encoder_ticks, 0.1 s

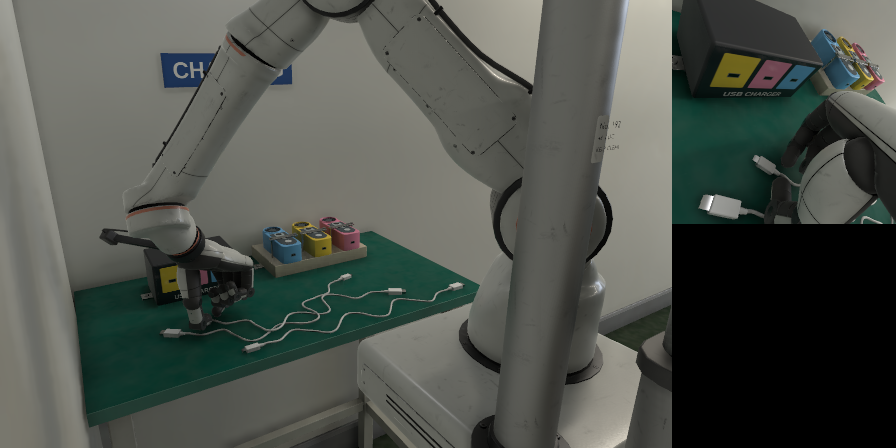R joints -45 36 106 -65 62 111, 529 283 4, -2 -2 -100, 67 -74 0, 5, tips 24 48 155, 25 86 157, 9 62 105, -14 57 94, -31 56 84. Torso joints 472. Base. Camera -277 476 460, 82 -47 -31, -50 -87 -1
1535,2457,3254,1310,2758,3307,5,24,48,155,25,86,157,9,62,105,-14,57,94,-31,56,84,472,0,0,2048

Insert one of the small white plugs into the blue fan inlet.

1535,2467,3252,1309,2751,3320,5,24,48,155,25,85,157,9,62,106,-14,58,94,-30,56,84,472,0,0,2048
